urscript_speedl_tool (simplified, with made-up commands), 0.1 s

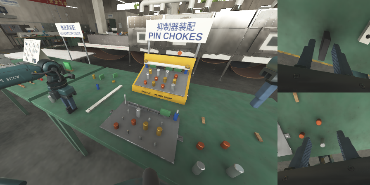R 360 172 187, 0 100 0, 92 0 -39, 50. L -364 338 367, -1 100 0, 94 1 -33, 33. Base. Head 6 34. Camera 1226, 0 57 82, 100 0 0

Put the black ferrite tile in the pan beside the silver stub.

right: speedl(in_tool([0.000, 0.000, 0.000, 0.00, 0.00, 0.00]), a=5)
right: rq_move(139)
left: speedl(in_tool([0.000, 0.000, 0.000, 0.00, 0.00, 0.00]), a=5)
left: rq_move(255)
set_base([0.000, 0.000, 0.00])
set_head([0.00, 0.00])
